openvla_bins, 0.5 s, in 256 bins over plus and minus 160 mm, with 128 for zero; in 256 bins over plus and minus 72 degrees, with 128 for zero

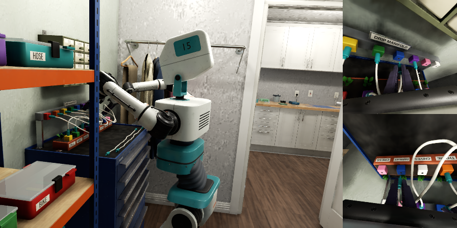R -453 -9 1599, -69 61 39, -38 15 -91, 12. L -532 -41 1453, -69 43 59, 14 -71 69, 11. Base. Camera 427, 6 -98 -18

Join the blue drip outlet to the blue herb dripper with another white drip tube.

126 137 130 128 128 128 0 118 128 130 128 128 128 0 128 128 128
